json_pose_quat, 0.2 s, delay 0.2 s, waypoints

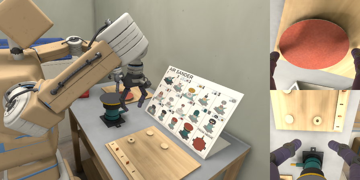R 387 -227 180, 0 0 -100, -100 0 0, 48, tips 0 -33 146, 0 32 147. L 573 147 37, 17 -30 -94, 87 49 0, 126, tips 0 75 146, 0 -74 146. Base. Camera 39 -721 524, 53 74 -41, 83 -56 5
{"right": {"position": [0.387, -0.227, 0.180], "rotation": [0.000, 0.707, -0.707, -0.001], "gripper": 0.048, "thumb": [0.000, -0.033, 0.146], "index": [0.000, 0.032, 0.147]}, "left": {"position": [0.573, 0.147, 0.037], "rotation": [0.150, 0.498, 0.850, -0.087], "gripper": 0.126, "thumb": [0.000, 0.075, 0.146], "index": [0.000, -0.074, 0.146]}, "base": [0.000, 0.000, 0.000]}

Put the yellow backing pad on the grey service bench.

{"left": {"position": [0.530, 0.104, 0.137], "rotation": [0.139, 0.574, 0.800, -0.101], "index": [0.000, -0.073, 0.147]}}
